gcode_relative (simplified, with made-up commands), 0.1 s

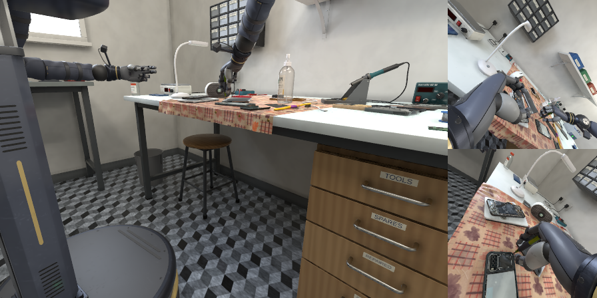R 588 -111 816, 8 16 -98, 51 84 18, 23, tips 15 28 124, 24 66 125, 6 66 125, -10 40 66, -22 39 59. L 469 230 905, 29 -96 0, -96 -29 0, 35, tips 15 -22 124, 24 -72 125, 6 -72 125, -10 -40 66, -22 -39 59. Base. Camera -222 -693 856, 77 56 -29, 59 -81 0

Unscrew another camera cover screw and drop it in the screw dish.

T1 G91 G1 X0.3 Y0.6 Z0.0 A-0.2 B-0.5 C-2.0 S23.0
T2 G91 G1 X0.0 Y0.0 Z0.0 A0.0 B0.0 C0.0 S34.6
